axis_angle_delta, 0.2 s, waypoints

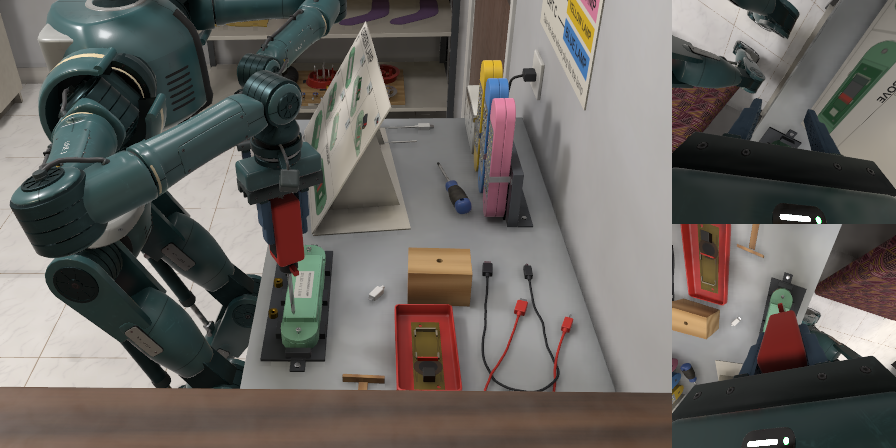R 328 -330 1002, 1 0 -100, -86 -51 -1, 42. L 252 5 889, -1 0 -100, 94 35 -1, 60. Base. Camera 468 -1212 1638, -6 81 -58, 100 5 -3

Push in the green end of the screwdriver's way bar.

right position: 0.6 -1.1 -1.0; rotation: 0.36 0.34 -0.87 0.1; gripper: 3.2
left position: 0.0 0.0 0.0
base: 0.0 0.0 0.0
